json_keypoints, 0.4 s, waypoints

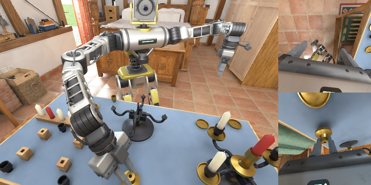R 669 -304 69, 44 36 -82, -64 77 0, 22. L 370 340 166, 0 0 -100, 66 -75 0, 110. Base. Camera 828 -345 488, -75 31 -59, 37 93 1
{"right": {"points": [616.0, -347.7, 168.2, 681.9, -320.5, 69.4, 655.2, -288.2, 69.4]}, "left": {"points": [370.2, 339.9, 286.1, 412.9, 291.3, 166.0, 327.4, 389.2, 166.3]}, "base": [0.0, 0.0, 0.000]}

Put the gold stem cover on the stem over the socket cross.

{"right": {"points": [615.9, -348.1, 209.8, 675.1, -312.2, 111.3, 662.4, -296.8, 111.3]}, "left": {"points": [369.8, 340.1, 286.1, 412.6, 291.4, 166.0, 327.1, 389.3, 166.2]}}
